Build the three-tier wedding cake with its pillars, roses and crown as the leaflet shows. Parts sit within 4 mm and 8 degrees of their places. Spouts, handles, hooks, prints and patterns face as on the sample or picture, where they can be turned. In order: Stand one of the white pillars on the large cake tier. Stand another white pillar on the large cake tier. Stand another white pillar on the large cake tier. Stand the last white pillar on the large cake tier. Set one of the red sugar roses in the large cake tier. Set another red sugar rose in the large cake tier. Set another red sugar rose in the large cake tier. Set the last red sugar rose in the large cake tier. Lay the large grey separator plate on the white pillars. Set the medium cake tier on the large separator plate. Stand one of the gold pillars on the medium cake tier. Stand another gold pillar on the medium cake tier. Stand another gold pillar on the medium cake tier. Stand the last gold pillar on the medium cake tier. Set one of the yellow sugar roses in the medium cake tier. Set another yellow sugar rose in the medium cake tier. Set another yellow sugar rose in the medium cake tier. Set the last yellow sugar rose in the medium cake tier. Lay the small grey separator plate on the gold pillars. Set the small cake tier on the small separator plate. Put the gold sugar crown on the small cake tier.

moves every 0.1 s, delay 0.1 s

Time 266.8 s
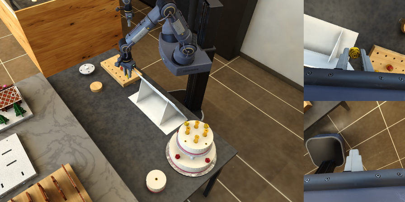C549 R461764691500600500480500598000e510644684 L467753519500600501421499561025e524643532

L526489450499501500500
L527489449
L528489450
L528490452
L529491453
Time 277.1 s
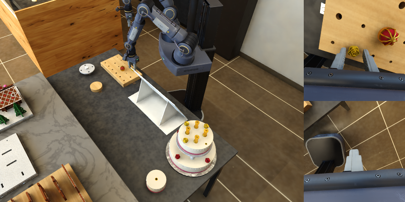C549 R461764691500600500480500598000e510644684 L468800593501600500420501560039e497670581

L501499500
hold
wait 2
L501500498
hold
hold
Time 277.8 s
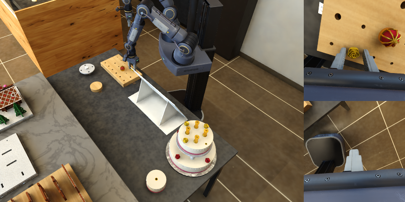C549 R461764691500600500480500598000e510644684 L468801593500600500420500560039e497670581

hold
L501499499500500501481
hold
hold
hold
hold
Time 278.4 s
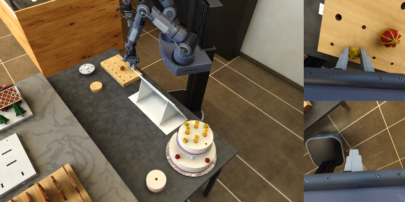C549 R461764691500600500480500598000e510644684 L468801593500600500420500560025e497670581

L501499500500500500491
L502495499
L502487499
L502478499
L502472499
L500466495500502500500
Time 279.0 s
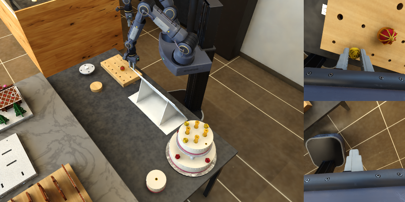C549 R461764691500600500480500598000e510644684 L469796593500600500420500560025e499666580

L498460488500506499500
L495457478500510499500
L492459468500512500500
L490462461500514500500
L489464456500515500500
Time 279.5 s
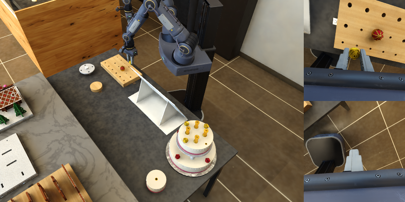C549 R461764691500600500480500598000e510644684 L466776584500600500428500570025e508653568

L489466453500516500500
L488469453500516500500
L487470451500516500500
L488472451500515500500
L488473451500516500500
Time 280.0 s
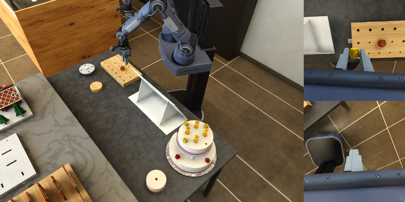C549 R461764691500600500480500598000e510644684 L458758560500600500451500587025e515646546

L487473451499516500500
L487474450499516500500
L487475450500516500500
L487477450500516500500
L488478452500516501500
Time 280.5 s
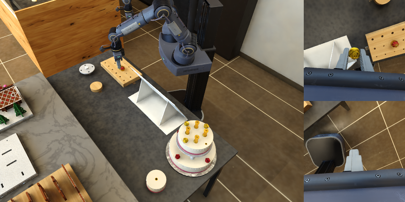C549 R461764691500600500480500598000e510644684 L450744533500600500479500598025e518646532

L490481459500514501500
L493486471500510500500
L496492483499506500500
L499497493
hold
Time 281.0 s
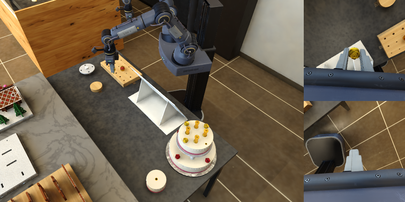C549 R461764691500600500480500598000e510644684 L445736515500600500501500600025e518649525

hold
hold
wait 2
L501500501
hold
hold
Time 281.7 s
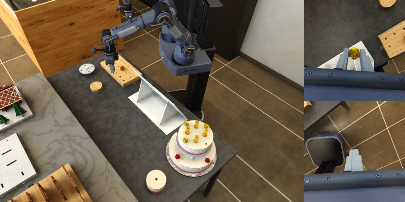C549 R461764691500600500480500598000e510644684 L444736515500600500501500600025e518649525

hold
B500501502
B502504509
B504508520
B506513531
L501500498501500500500 B508517541
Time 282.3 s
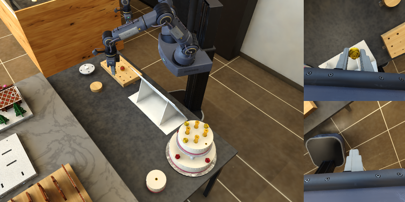C549 R457764684500600500476500597000e507644681 L447736508500600499497501600025e519649522

B510521550
B511524559
B512528566
B513530572
B514532576
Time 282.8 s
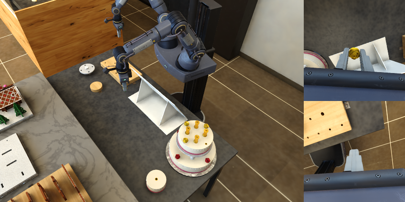C549 R441764646500600500457500590000e492644655 L468736472500600500476500597025e534650502

B514533580
B515534581
B514534580
B514534580
B514533578
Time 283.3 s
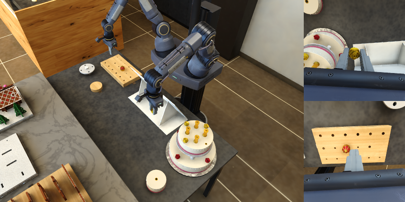C549 R432764588500600500432500574000e478644612 L509736429500600500449500586025e563649477

B514530573
B512528567
B511525561
B510522554
B508518544
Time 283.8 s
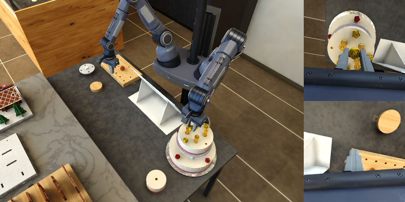C549 R439764537500600500416500554000e477644571 L554736403500600500429500570025e595649464

B507515535
B505510524
B503505514
hold
hold
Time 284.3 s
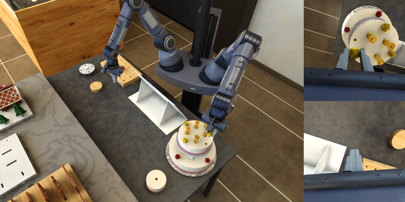C549 R445763519500600500411500546000e480644553 L572736396500600500422499563025e610649460

hold
hold
L502500500
hold
hold
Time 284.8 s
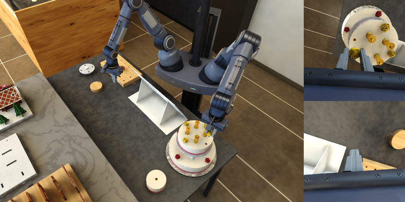C549 R445764519500600500411500546000e480644553 L572736397500600500423500563025e609650460

L501507501
L500515501
L500524502
L501529502
L501527502
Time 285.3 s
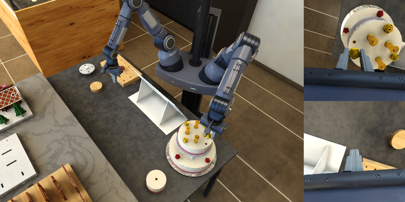C549 R445764519500600500411500546000e480644553 L572744397500600500423500563025e609651459

L501520502
L501509501
hold
hold
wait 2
L500504500
